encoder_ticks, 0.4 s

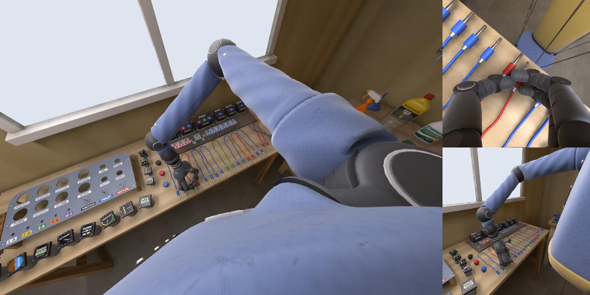R joints 85 6 -127 104 -65 11 54, 454 -1 10, -40 -22 -89, -64 76 9, 0, tips 0 -12 158, 15 0 157, -15 14 160. Torso joints 903. Base. Head -24 57. Camera 122 -31 855, 50 -22 -84, -40 -92 0
3015,2116,605,3234,1304,2175,2667,0,0,-12,158,15,0,157,-15,14,160,903,0,0,2048,1780,2692

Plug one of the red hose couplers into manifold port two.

3019,2120,609,3243,1302,2171,2678,0,0,-5,154,15,-2,156,-15,6,157,903,0,0,2048,1781,2691
